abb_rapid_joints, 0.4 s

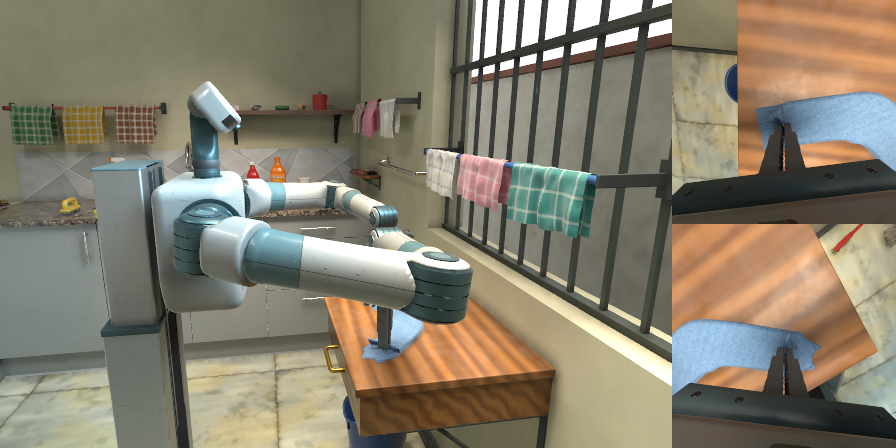R joints 85 32 -94 125 -97 87 -44, 465 -102 840, 0 0 -100, -68 -74 0, 4. L joints 84 40 -91 117 84 -88 91, 528 170 840, -1 0 -100, 24 -97 -1, 4. Torso joints 641. Base. Camera 203 -1046 1372, 14 96 -23, 99 -15 -1
T_ROB_R: MoveAbsJ [85.2,32.2,-93.9,125.3,-97.1,87.0,-44.1], vmax, fine, tool0;
T_ROB_R: g_MoveTo 3.8;
T_ROB_L: MoveAbsJ [84.0,39.9,-91.3,116.6,83.6,-87.8,90.7], vmax, fine, tool0;
T_ROB_L: g_MoveTo 4.0;
Set_torso [640.9];
Set_base [0.0,0.0,0.0];

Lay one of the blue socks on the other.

T_ROB_R: MoveAbsJ [84.9,32.3,-94.0,126.1,-97.4,87.0,-43.3], vmax, fine, tool0;
T_ROB_R: g_MoveTo 13.8;
T_ROB_L: MoveAbsJ [83.8,40.3,-91.4,117.2,83.4,-87.7,90.9], vmax, fine, tool0;
T_ROB_L: g_MoveTo 14.0;
